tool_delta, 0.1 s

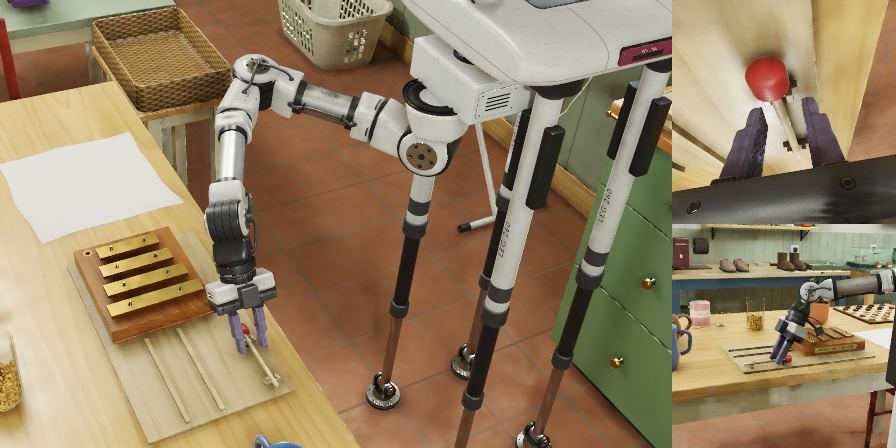R -67 1155 1080, 23 88 -41, 87 0 49, 31. Camera 1182, 4 63 78, 100 -7 0

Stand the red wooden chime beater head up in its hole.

R500500500500500500469
